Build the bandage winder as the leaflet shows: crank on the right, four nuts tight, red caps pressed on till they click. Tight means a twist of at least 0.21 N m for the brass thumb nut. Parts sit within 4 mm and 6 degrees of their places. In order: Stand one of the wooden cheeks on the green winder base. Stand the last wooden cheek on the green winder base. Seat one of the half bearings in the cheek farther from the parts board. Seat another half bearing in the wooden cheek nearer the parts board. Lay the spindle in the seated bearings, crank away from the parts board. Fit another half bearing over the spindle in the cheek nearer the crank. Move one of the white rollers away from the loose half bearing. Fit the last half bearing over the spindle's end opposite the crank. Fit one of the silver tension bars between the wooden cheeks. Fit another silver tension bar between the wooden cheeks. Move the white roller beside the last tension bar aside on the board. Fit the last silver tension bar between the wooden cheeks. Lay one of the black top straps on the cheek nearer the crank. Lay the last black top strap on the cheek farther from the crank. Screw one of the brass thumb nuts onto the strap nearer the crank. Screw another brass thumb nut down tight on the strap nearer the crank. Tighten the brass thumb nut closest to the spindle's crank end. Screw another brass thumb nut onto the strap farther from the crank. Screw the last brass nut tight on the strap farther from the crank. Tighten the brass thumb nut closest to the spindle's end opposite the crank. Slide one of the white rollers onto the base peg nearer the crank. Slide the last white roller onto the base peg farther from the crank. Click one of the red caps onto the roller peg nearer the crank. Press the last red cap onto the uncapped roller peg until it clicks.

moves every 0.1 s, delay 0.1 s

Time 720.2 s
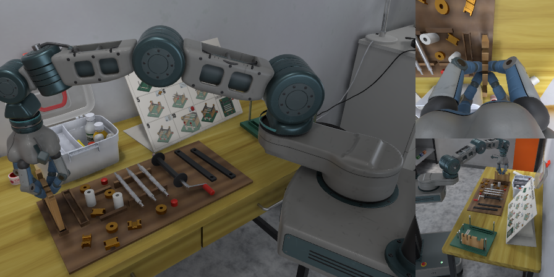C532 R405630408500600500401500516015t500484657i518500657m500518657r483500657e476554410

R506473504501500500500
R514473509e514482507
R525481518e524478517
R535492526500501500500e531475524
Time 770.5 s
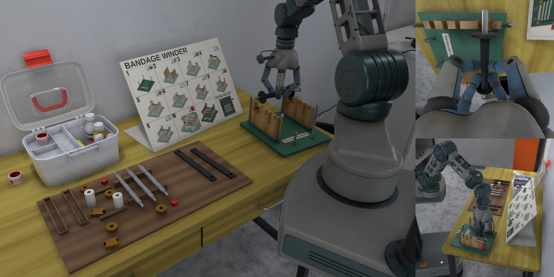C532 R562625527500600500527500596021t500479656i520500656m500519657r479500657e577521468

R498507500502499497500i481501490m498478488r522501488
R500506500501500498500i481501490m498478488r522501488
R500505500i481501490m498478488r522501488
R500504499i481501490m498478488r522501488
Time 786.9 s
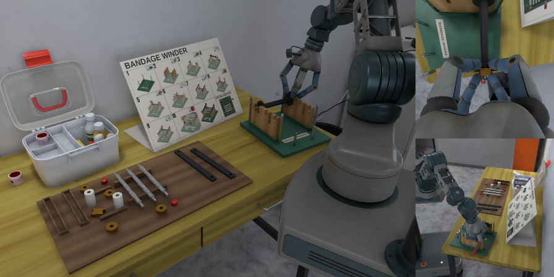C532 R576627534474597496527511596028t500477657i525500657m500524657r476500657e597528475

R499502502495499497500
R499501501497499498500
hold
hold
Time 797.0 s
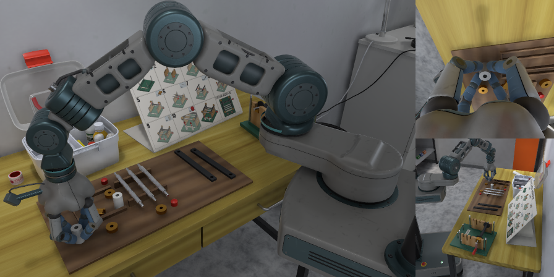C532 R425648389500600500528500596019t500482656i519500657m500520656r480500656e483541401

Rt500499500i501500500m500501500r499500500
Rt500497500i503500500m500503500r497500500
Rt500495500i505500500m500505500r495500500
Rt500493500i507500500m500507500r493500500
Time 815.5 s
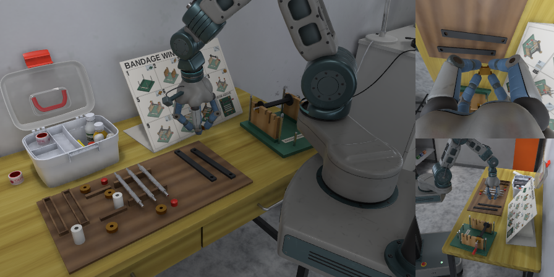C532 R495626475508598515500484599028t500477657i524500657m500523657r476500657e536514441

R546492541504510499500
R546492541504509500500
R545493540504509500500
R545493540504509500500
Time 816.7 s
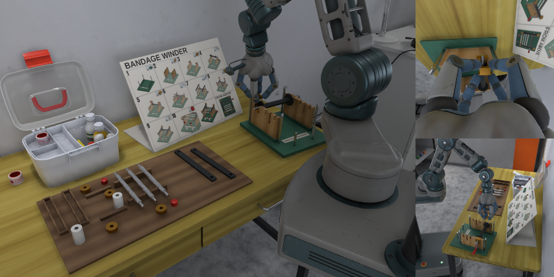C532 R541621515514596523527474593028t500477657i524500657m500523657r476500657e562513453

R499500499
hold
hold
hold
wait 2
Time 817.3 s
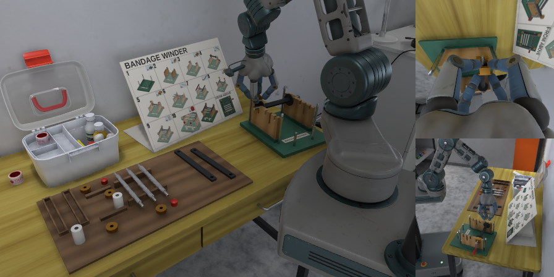C532 R541622515514596524526473593028t500477657i524500657m500523657r476500657e561513453

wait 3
R500506500500500501500
R500511499
R500510500
R500507500
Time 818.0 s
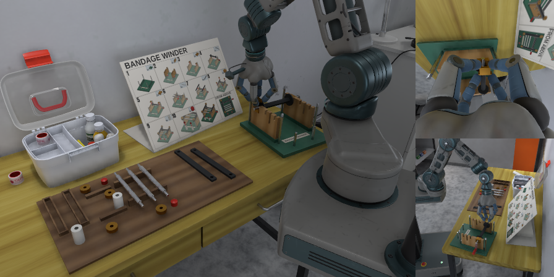C532 R541625515514596524527473593028t500477657i524500657m500523657r476500657e561514454

R501504501
R502503501
R503502501
R503502501
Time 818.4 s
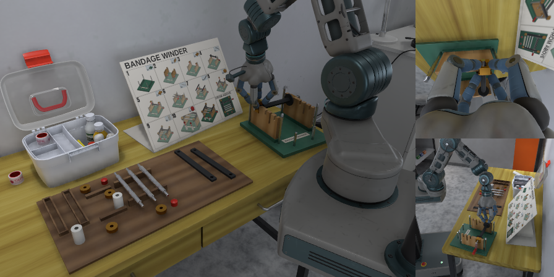C532 R541626515513596524527473593028t500477657i524500657m500523657r476500657e560515455

R503502501
R502502500
R502501499
R502500499499500500500
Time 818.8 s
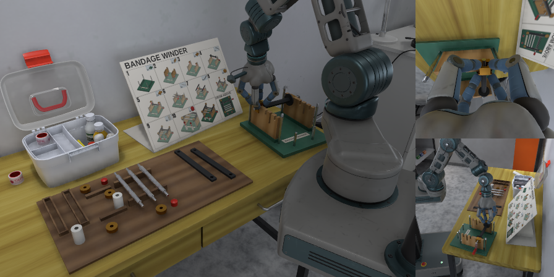C532 R542627516513596524527473593028t500477657i524500657m500523657r476500657e560515456

R501500500497500499500
R500501501495501497500
R499501501494502496500
R499501501494502496500
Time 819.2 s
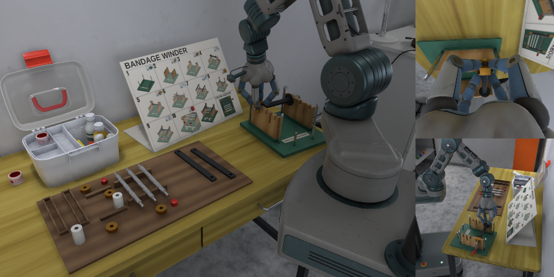C532 R543627516516597519527477594027t500477657i524500657m500524657r476500657e559516457

R500501502495501497500t500503499i491500496m501491496
R500502502496501498500
hold
R500501500
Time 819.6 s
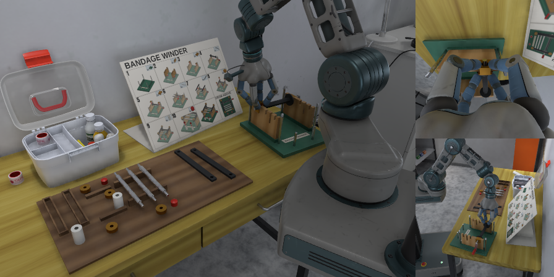C532 R542628516520597512528483594028t500477657i524500657m500523657r476500657e556518461

hold
hold
R501501500499500501500t500502499i496500498m500496498r504500498
R501500501499500502500t500499500i501500500m500499500r501500500
R502500501499500502500t500498500i502500500m500502500r498500500
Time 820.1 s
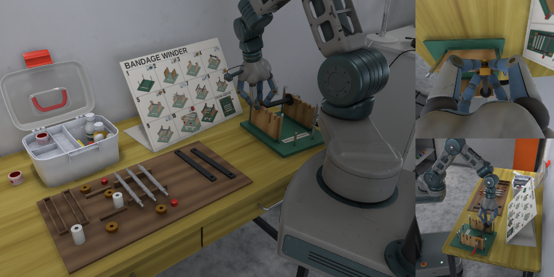C532 R542628516520597511528483595028t500477657i524500657m500524657r476500657e556518461

R502500501499500502500t500497500i503500500m500503500r497500500
hold
hold
hold
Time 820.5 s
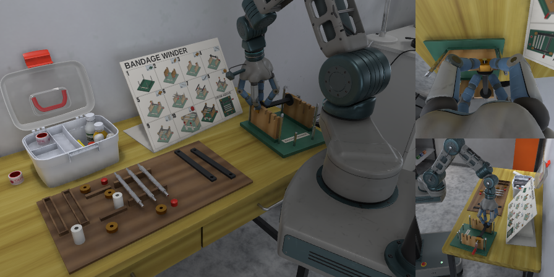C532 R543628517517598510528485595034t500473657i527500657m500526657r473500657e558518461

Rt500499500m500501500
Rr499500500
Rm500501500
R499499500
R500491500t500503500i496500499m500496499r505500499
R499482499500499500500t500502500i498500500m500498500r502500500
R496481496499497500500t500502499i496500499m500496499r504500499e507495491
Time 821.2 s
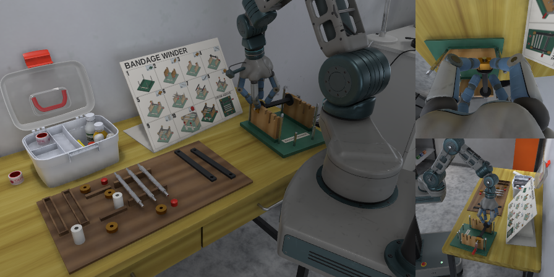C532 R543625517517598510528485595033t500474657i527500657m500526657r474500657e558518461

R491487492498495500500t500499501i501500501m500502501r499500501
R483496484498491500500t500502499i497500499m500497499r503500499
R473503475497487500500t500505498i493500497m500493497r507500497
R463508466496482500500t500500501i501500501m500501501r499500501
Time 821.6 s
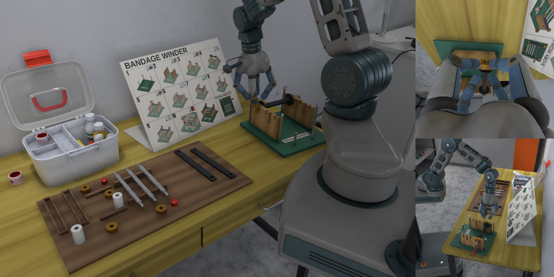C532 R537621511516598510518487598030t500475657i524500657m500524656r476500657e559516457

R458509461495478500500t500498501
R456510458494474500500
R455510458494471501500
R456510458494470501500r499500500
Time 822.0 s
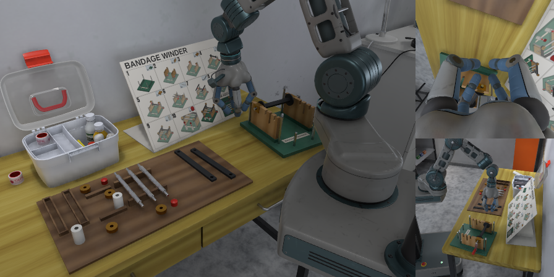C532 R519625495513599508484495598032t500474657i526500658m500525657r475500658e552515452

R456509458495469502500
R455509458495469502500
R455509459495469502500e478507490
R455510459495469502500
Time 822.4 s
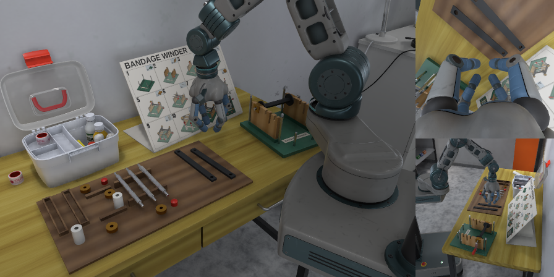C532 R500629477508600505441501581032t500474657i526500658m500526658r474500658e542516447

R457510458496469502500
R456509458497470503500
R455509458497472503500
R457509460497476502500
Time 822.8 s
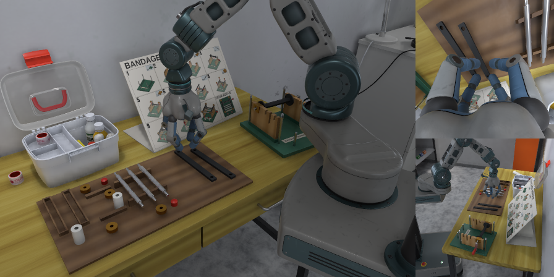C532 R480634459503600502411502546032t500474657i526500658m500526658r474500658e530519442

R459510462498479502500
R465510467499484502500
R473510474499488502500
R483511485
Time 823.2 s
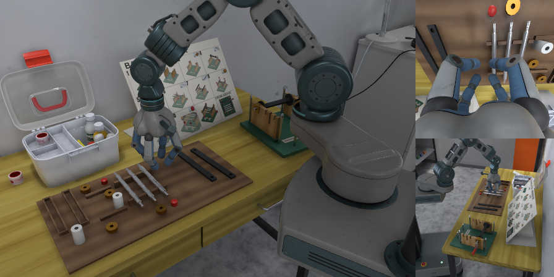C532 R464638443501600501402501519032t500474657i526500658m500526658r474500658e517524435

R492512494500498501500
R498509498
hold
hold
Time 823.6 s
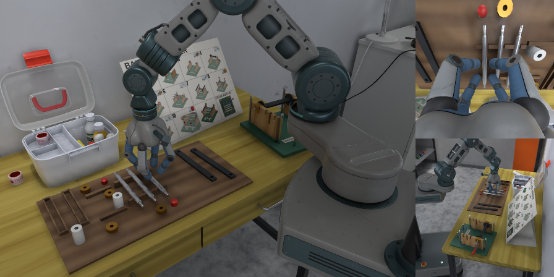C532 R460642440500600500401500515032t500474657i526500658m500526658r474500658e512527433

hold
R501506500
R501512499500501500500
R500514499
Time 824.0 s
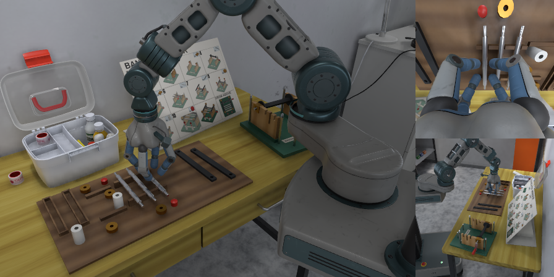C532 R460643440500600500401500516032t500474657i526500658m500526658r474500658e512527433

R500512499
R500511500e499509502
R500509500e500509502
R501506501e498504501
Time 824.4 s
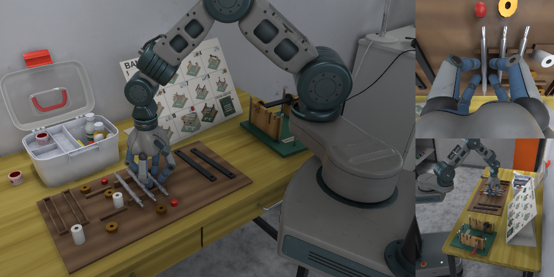C532 R460649440500600500401500516032t500474657i526500658m500526658r474500658e509531434

hold
hold
R500499500
hold
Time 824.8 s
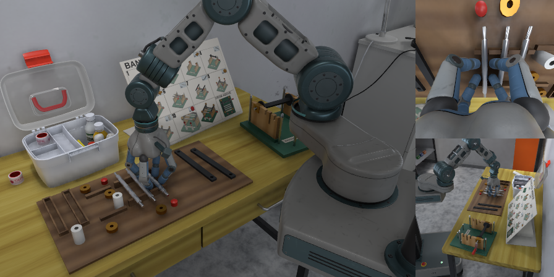C532 R461650440500600500401500516032t500474657i526500658m500526658r474500658e509531434

hold
hold
hold
Rt500503500i496500500m500496500r504500500
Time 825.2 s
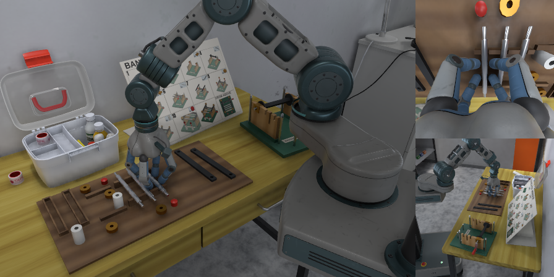C532 R460650440500600500401500516032t500474657i526500658m500526658r474500658e509531434

Rt500504500i494500500m500495500r505500500
Rt500504500m500495500r505500500
Rt500500501i498500499m500499499r501500499
Rt500503499i494500498m500494498r506500498
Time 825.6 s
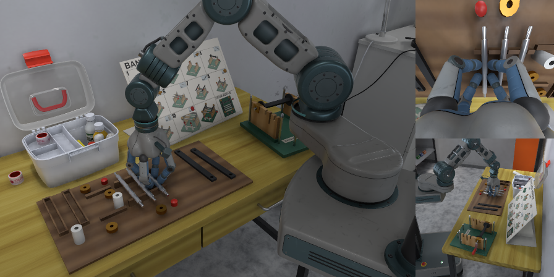C532 R460650440500600500401500516024t500478657i521500658m500521658r478500658e509531434

Rt500506497i490500495m500490495r510500495
Rt500507496i489500495m500489495r511500495
Rt500505498m500491496
Rr509500496
hold
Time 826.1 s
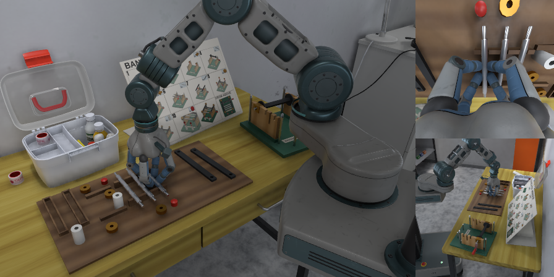C532 R460650440500600500401500516019t500481656i518500656m500518656r481500656e509531434

hold
R500493500
R500486500
R502479501500503500500
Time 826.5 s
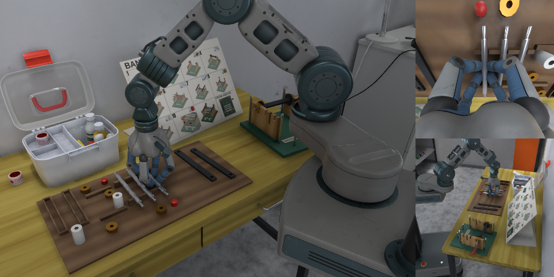C532 R460649440500600500401500516019t500480656i518500656m500518656r481500656e509531434

R504476503500506500500
R514480509500508500500
R524486516500509500500
R536490524500513499500
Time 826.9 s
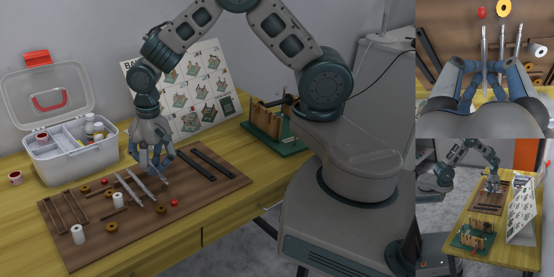C532 R463640442499600501403499524019t500480656i518500656m500518656r481500656e515525434

R543491529500517499500
R548492531500520499500
R550491532500521499500
R550491533500523499500
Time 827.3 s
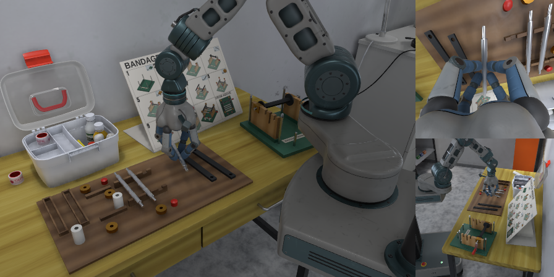C532 R481636453500600501411500546019t500480656i518500656m500518656r481500656e529519440

R549491533500524499500
R549491533501525499500
R549491532501526499500
R550491532501526499500e535496508
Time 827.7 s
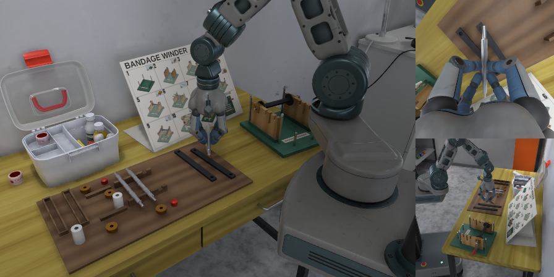C532 R502632467501600501433500574019t500480656i518500656m500518656r481500656e545514444

R550492533501526499500e535497507
R550491533501526499500
R549491533501525499500
R549491532501524499500
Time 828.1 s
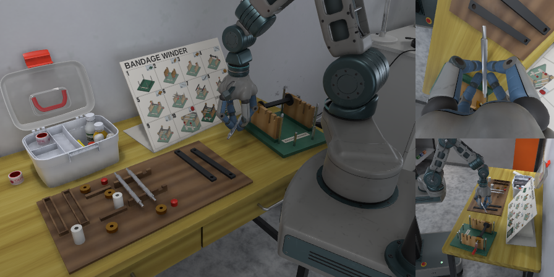C532 R524628481502600502467499594019t500480656i518500656m500518656r481500656e560512447

R549491533501524499500
R549491533501522500500
R549492532501520500500
R547492531501518499500
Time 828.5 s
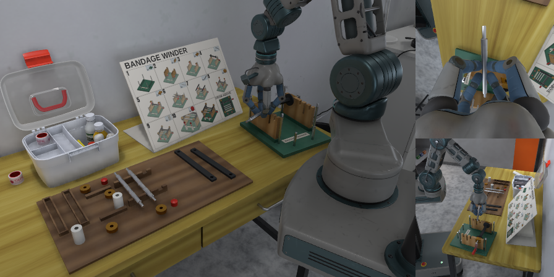C532 R545625495503600502501498600019t500480656i518500656m500518656r481500656e572511449

R544493529501515499500
R537498524501511499500
R529505519501508500500
R516511511501504500500e508506511
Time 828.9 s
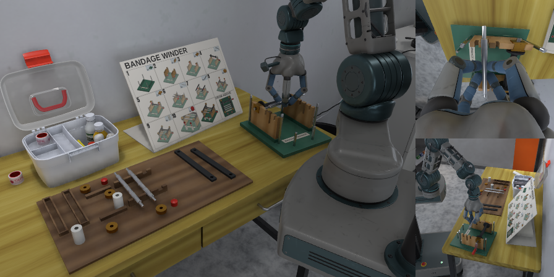C532 R564622507504600502524497597019t500480656i518500656m500518656r481500656e580512453

R506512505
R501508500
R499503500
hold
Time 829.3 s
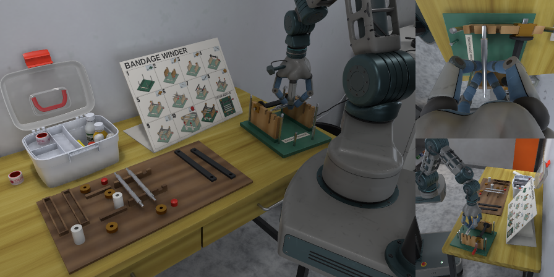C532 R569626510504600502527497596019t500480656i518500656m500518656r481500656e582514457

hold
hold
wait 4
R500502500500501500500
R500505500501502500500
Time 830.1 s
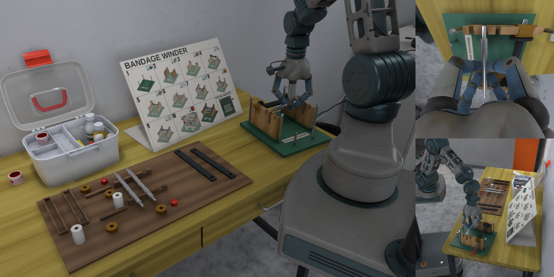C532 R569627510504600502527497596019t500480656i518500656m500518656r481500656e581514457

R500506500
R500505500
R500503500
R499502500
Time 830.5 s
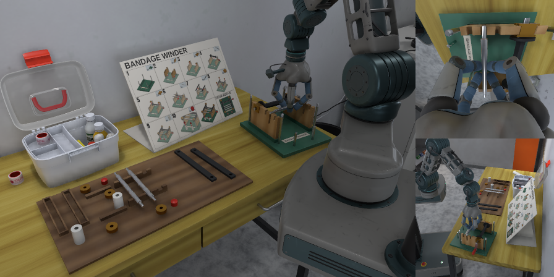C532 R569629511504600503529496596019t500480656i518500656m500518656r481500656e581515458

R498501499
R497501498
R498501499499500501500
R499502500499500502500
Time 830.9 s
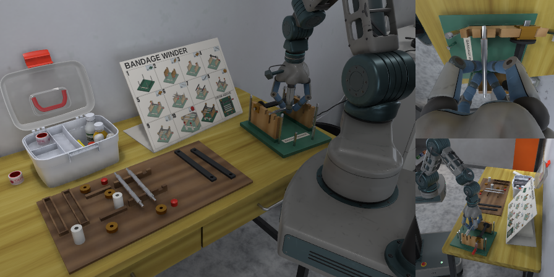C532 R568630510504600503529496596019t500480656i518500656m500518656r481500656e580515458

R500502500499500502500
R500503500499500502500
R501503500499500502500
R501503501499500502500
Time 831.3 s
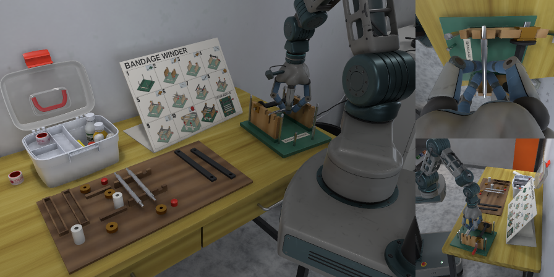C532 R568631510501600501529498596019t500480656i518500656m500518656r481500656e581515459

R501502500
hold
R500500500
hold
R500501500
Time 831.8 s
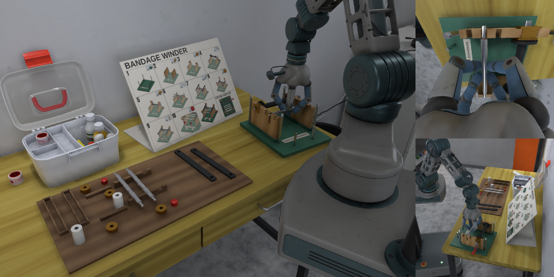C532 R568632510500600501529500596019t500480656i518500656m500518656r481500656e582516460

R500506500
R500511500
R500514500
R500514500
